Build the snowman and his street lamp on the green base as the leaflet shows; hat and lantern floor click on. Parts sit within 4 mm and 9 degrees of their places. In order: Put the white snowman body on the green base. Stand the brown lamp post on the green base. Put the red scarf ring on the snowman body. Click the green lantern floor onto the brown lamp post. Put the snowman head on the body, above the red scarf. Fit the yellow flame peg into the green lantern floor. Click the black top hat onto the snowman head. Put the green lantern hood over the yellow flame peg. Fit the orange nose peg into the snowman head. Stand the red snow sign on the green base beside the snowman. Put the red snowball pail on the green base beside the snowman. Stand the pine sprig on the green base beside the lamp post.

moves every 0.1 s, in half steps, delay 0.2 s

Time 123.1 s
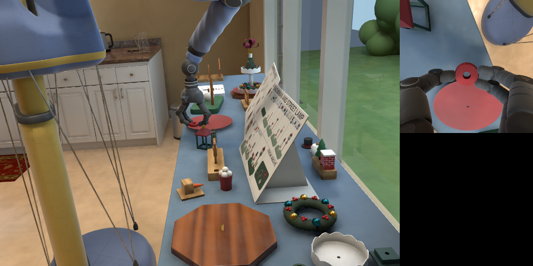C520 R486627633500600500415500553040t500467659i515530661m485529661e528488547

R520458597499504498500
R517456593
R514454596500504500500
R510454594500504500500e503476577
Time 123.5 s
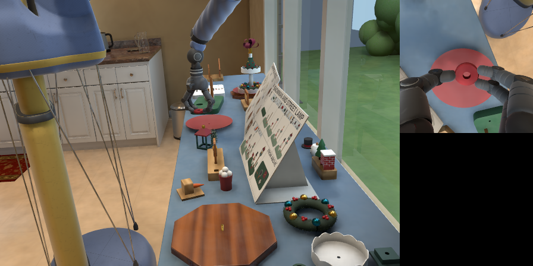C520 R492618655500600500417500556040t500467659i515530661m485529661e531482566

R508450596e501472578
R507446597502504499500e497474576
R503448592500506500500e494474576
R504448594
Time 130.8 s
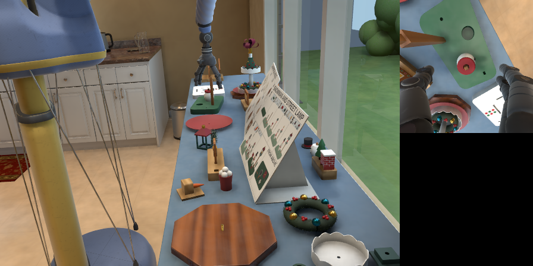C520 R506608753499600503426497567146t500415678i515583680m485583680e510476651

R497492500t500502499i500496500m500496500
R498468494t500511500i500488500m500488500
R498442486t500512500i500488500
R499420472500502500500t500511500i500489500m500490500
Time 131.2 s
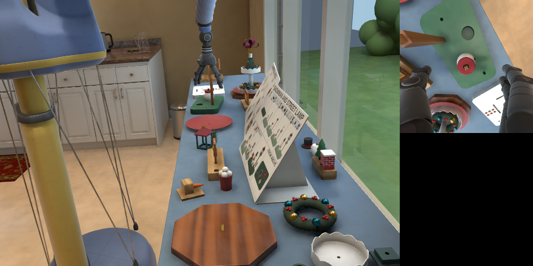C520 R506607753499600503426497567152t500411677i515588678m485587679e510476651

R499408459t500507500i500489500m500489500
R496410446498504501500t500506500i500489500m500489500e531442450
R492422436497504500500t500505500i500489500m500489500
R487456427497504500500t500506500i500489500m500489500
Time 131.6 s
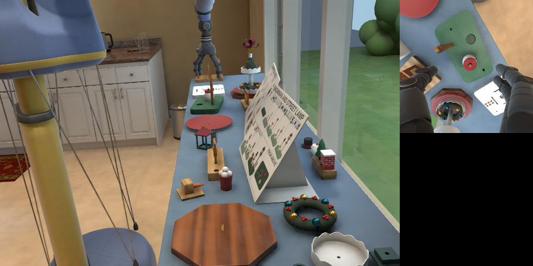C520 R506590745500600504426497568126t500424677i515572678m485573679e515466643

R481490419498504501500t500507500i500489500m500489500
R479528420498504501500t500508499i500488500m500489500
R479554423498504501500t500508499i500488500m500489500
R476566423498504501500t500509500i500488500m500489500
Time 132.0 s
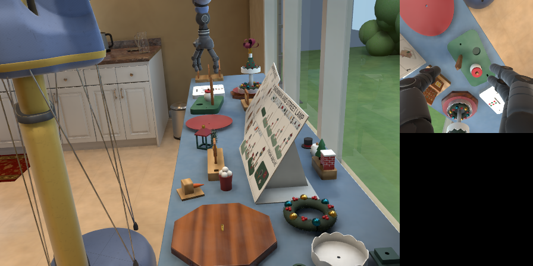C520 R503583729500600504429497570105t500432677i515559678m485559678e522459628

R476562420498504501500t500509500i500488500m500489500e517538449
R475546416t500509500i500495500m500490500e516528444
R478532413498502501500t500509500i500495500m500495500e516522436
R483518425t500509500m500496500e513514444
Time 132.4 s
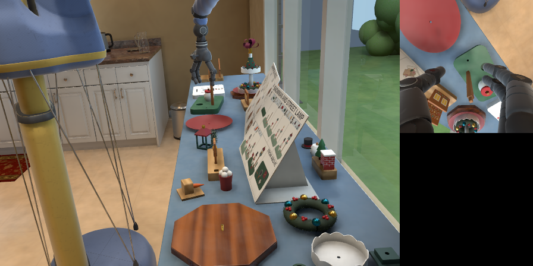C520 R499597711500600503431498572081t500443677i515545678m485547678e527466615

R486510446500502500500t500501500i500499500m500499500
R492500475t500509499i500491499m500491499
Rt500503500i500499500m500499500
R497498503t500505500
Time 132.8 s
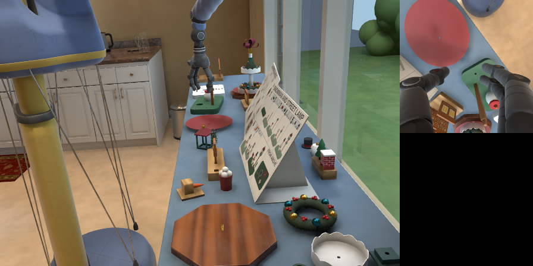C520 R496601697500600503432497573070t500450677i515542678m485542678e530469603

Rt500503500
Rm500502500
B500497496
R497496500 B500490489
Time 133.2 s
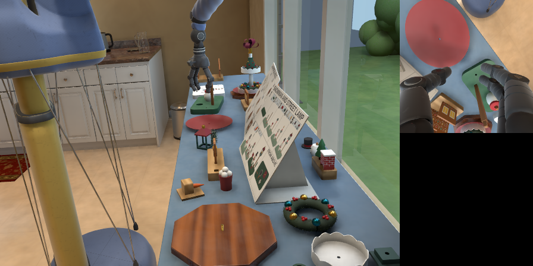C520 R496601697500600503432498573063t500456677i515541678m485541678e530469602

B500481482
R500498494500500500500 B500474474
R500498494 B500467467
B500462461
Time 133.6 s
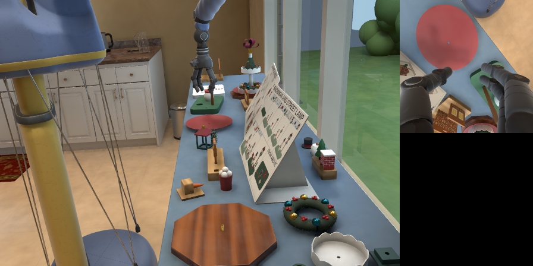C520 R502601686500600502435498576062t500457676i515541678m485542678e531469592

B500457456
B499453451
B499450449
B499448448
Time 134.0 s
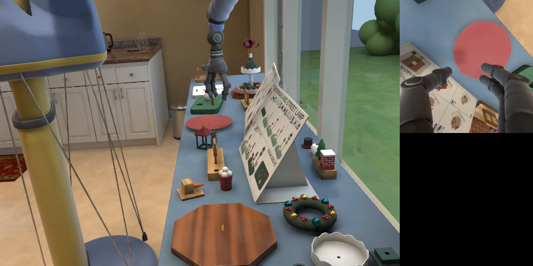C520 R517601649500600503445498583062t500457676i515541678m485542678e535469556

B499447446
B499449447
B499451450
B499455454
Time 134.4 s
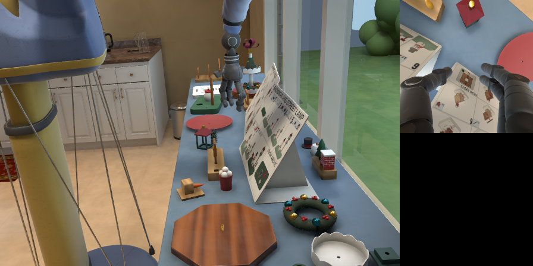C520 R530601601501600503459498591062t500457676i515541678m485542678e532469507

B499459458
B500465464
B500471471
B500478477
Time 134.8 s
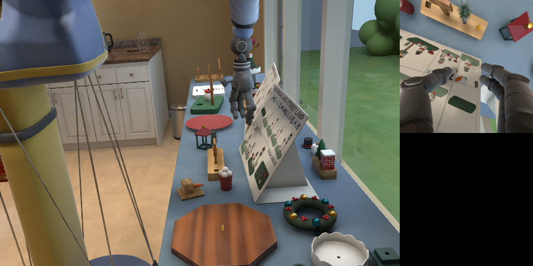C520 R534601559501600503472498596062t500457676i515541678m485542678e523469464

B500486485
B500494493
hold
hold
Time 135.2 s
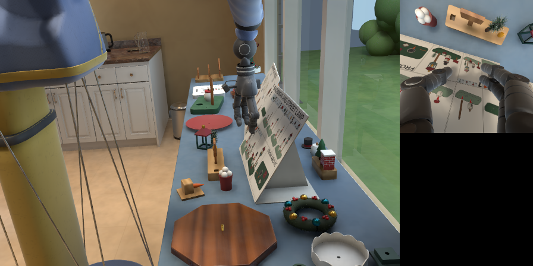C520 R535601541501600503478498597062t500457676i515541678m485542678e517469444

hold
hold
R490498467
R481498438500502500500
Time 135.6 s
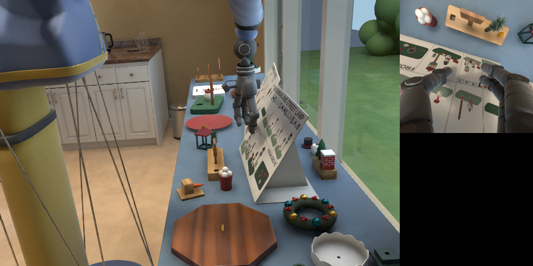C520 R535601541501600502478498598062t500457676i515541678m485542678e516469443

R477500415
R478502403500504500500e459496409
R478504395e454492410
R481502395498504501500e449492407
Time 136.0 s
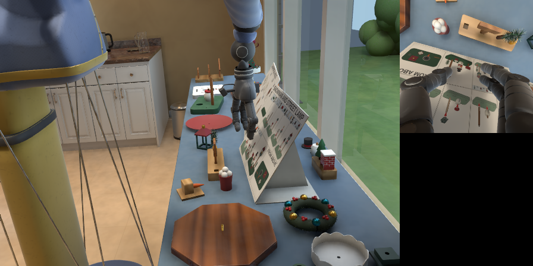C520 R531601526501600503479498598062t500457676i515541678m485542678e512469431

R487502395498506501500e445496408
R491502394e443496415
R495502393498504501500e441494419
R501500394498506501500e440492425
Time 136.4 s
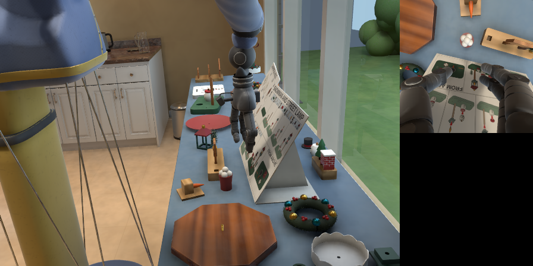C520 R528602502501600502483498598062t500457676i515541678m485542678e501467411

R507502394497506500500e440498430
R514502396499506498500e442496436
R520502398500506500500e446492446
R528502397498504501500
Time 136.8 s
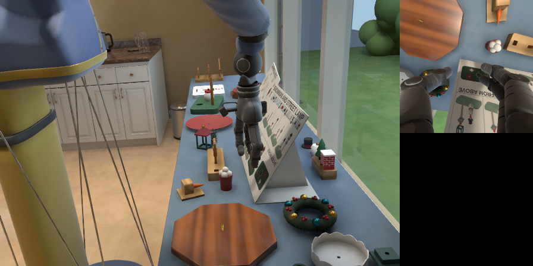C520 R529603478501600502486498599062t500457676i515541678m485542678e487466394

R539498401497504500500
R540506405499506498500
R548504409499506498500e477498480
R555506411497506500500
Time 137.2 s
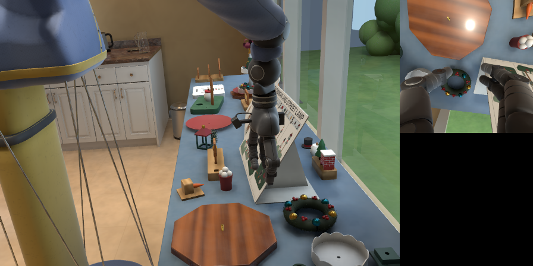C520 R536604455500600501490499600062t500457676i515541678m485542678e476464383

R563504417497506500500
R567506421500506500500
R572510425500506500500
R579512429499504498500e531510526
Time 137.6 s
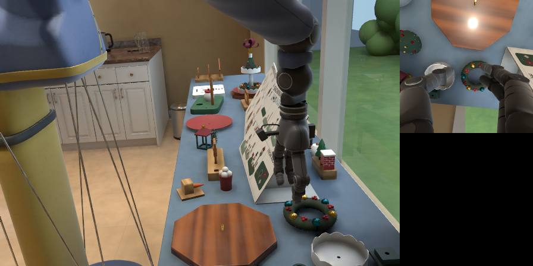C520 R548606437500600501494499600062t500457676i515541678m485542678e473464380

R583512434497504497500e540512534
R584514438497506497500e545522540
R585518443e554528551
R583520447497504500500
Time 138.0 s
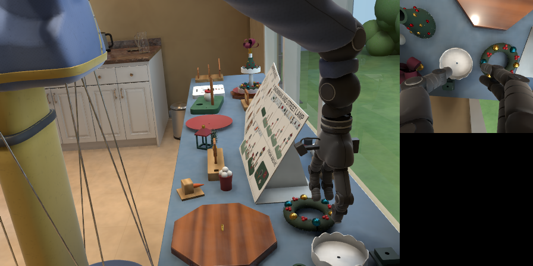C520 R567610419500600501498499600062t500457676i515541678m485542678e478466384

R582524451
R574530460497504497500
R550534475
R522534492
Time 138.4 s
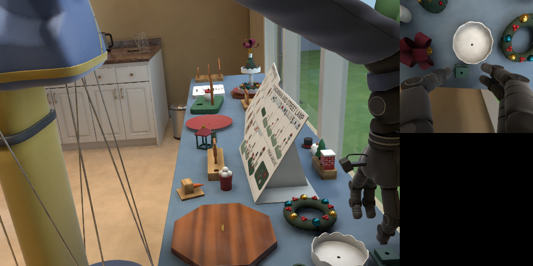C520 R584615408499600501501499600062t500457676i515541678m485542678e490472397

R504520499
hold
R497496503
hold
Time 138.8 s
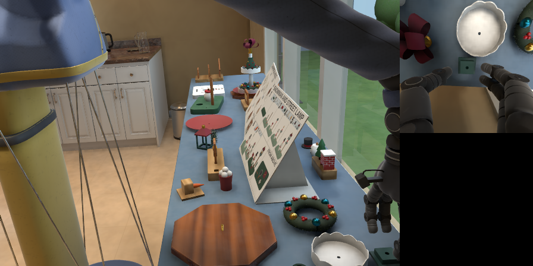C520 R591622404500600500502500600062t500457676i515541678m485542678e495479404

hold
hold
R498496501
R497494500
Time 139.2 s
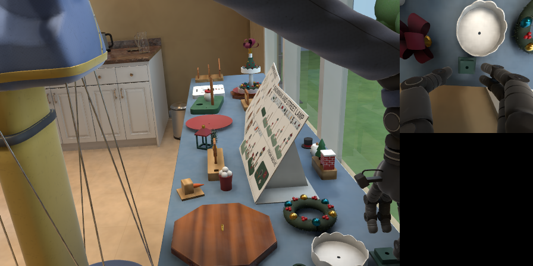C520 R591622404500600500502500600062t500457676i515541678m485542678e495479404

hold
hold
hold
R498520501t500505500i500495500m500495500
R500540503500498500500
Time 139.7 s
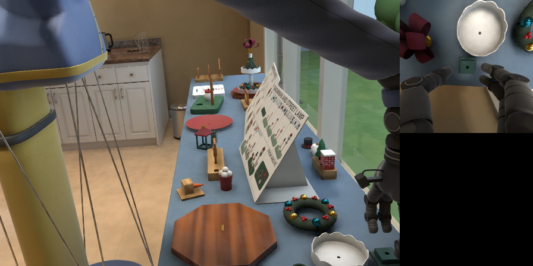C520 R591622404500600500502500600062t500457676i515541678m485542678e495479404

R498544504t500505500i500495500m500495500
R498534504500498500500t500505500i500495500m500494500
R497516503t500505500i500494500m500494500
Rt500505500m500494500
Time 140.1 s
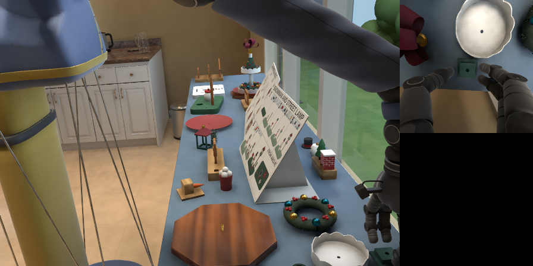C520 R592629404500600500501500600054t500461676i515537678m485537678e496485407

Rt500505500i500494500m500494500
R497496503t500505500i500495500m500494500
Rt500505500i500495500m500494500
Rt500505500i500494500m500494500
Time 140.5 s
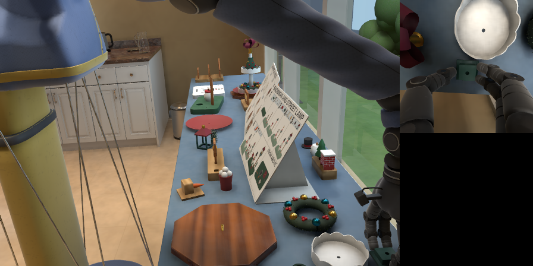C520 R592632404500600501501499600042t500467676i515531678m485531678e497486408

Rt500505499i500496499m500495499
Rt500518494i500486495m500486495
Rt500530487i500478491m500477491
Rt500533485i500475490m500474490
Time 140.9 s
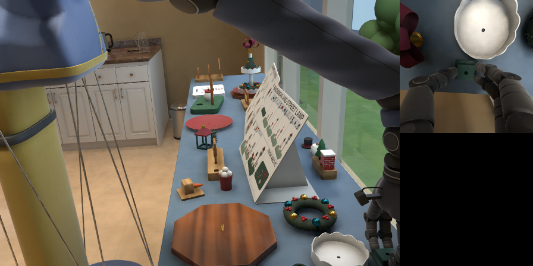C520 R592632404500600501501499600035t500470677i515527679m485527679e497487408

Rt500533485i500474490m500473489
Rt500532486i500473490
hold
R497494500
hold
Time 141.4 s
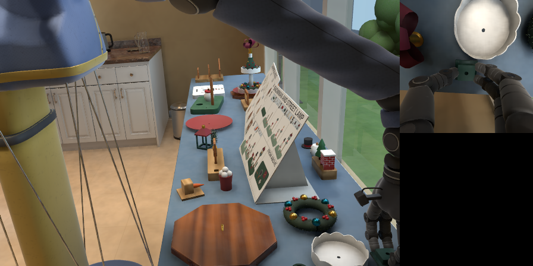C520 R592632404500600501501499600032t500472676i515527678m485527678e497487408

hold
hold
R490472506
R482446513500502500500e494462481
R467428523500506500500e482448463
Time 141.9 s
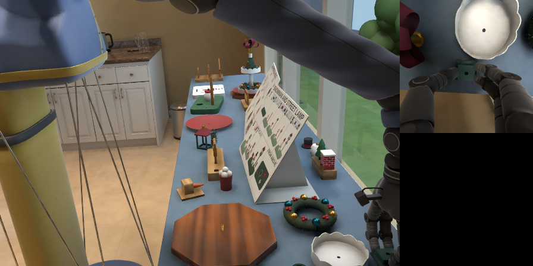C520 R592632404500600501501499600032t500472676i515527678m485527678e497486408

R453422538500508500500
R444420543500510500500
R444422548501512502500
R442426552500512503500
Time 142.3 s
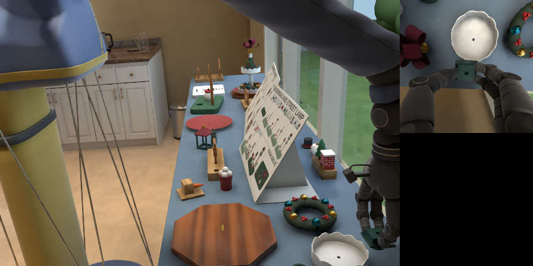C520 R585618408501600500504500600032t500472676i515527678m485527678e490474397

R443426557500514503500
R445430558501514502500
R446432560503514503500
R446434563503514503500e483470486
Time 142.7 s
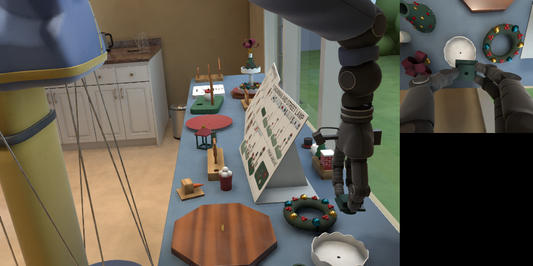C520 R573602419501600500514500599032t500472676i515527678m485527678e481465387

R448436568501516502500
R449438573500516503500
R452442576500516503500
R453450583501516502500
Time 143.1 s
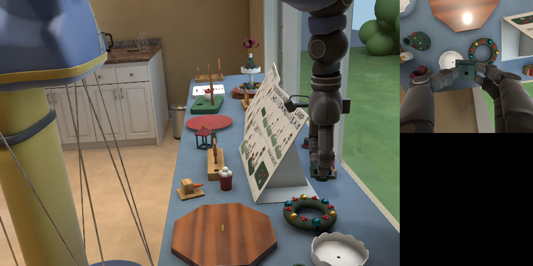C520 R562588433502600501525499597032t500472676i515527678m485527678e475458382

R457454587501516502500e512486511
R461462589501514502500e521486519
R464468597501514502500e532474531
R467482597501514502500e540472540
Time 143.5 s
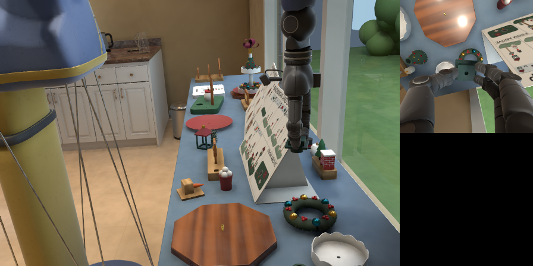C520 R552577450502600501537499593032t500472676i515527678m485527678e475454382

R471490601501514502500e543484544
R475498603501514502500e547500549
R478508600501512502500e547516549
R481510598500510500500e550516555
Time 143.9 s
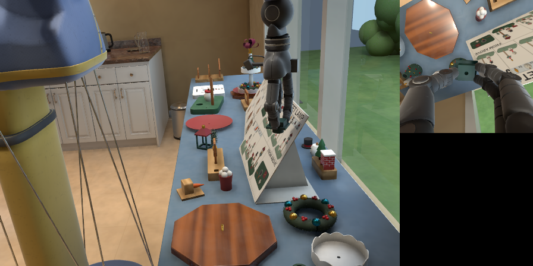C520 R546573468502600501545498589032t500472676i515527678m485527678e483449390

R482514592500508500500e547516555
R484508577503506500500e534516542
R485502553503504500500
R488498526
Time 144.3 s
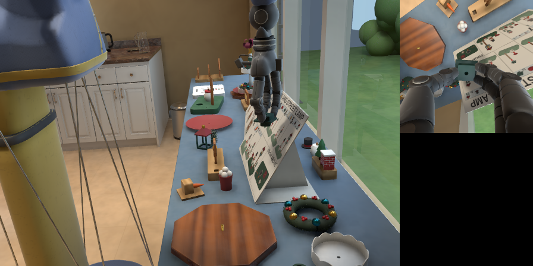C520 R542575490501600501553499585032t500472676i515527678m485527678e494451403

R494498508500502500500
hold
hold
hold
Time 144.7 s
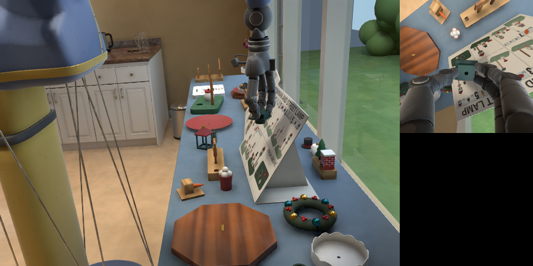C520 R539576500501600502556498583032t500472676i515527678m485527678e497452406

hold
R498498504t500531487m500472489
hold
hold
hold
